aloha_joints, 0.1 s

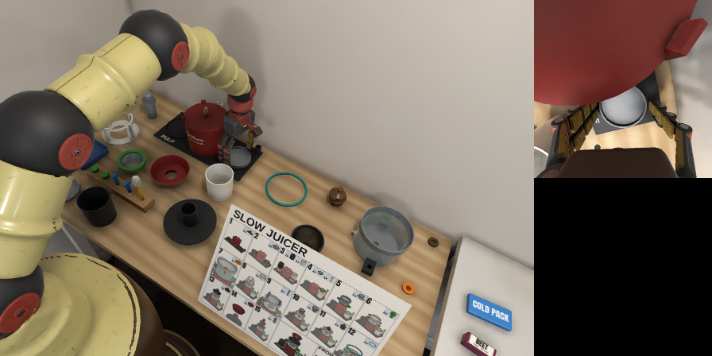R joints 4 48 27 62 1 43 -74, 741 -49 34, 0 1 -100, 93 -37 0, 102. Torso joints 252. Base. Camera 8 -369 904, 61 17 -78, 37 -92 9
[0.076, 0.838, 0.473, 1.078, 0.022, 0.743, -1.288, 0.78, 0.252, 0.000, 0.000, 0.000]

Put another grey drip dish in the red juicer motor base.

[0.075, 0.820, 0.473, 1.090, 0.022, 0.750, -1.287, 0.78, 0.252, 0.000, 0.000, 0.000]
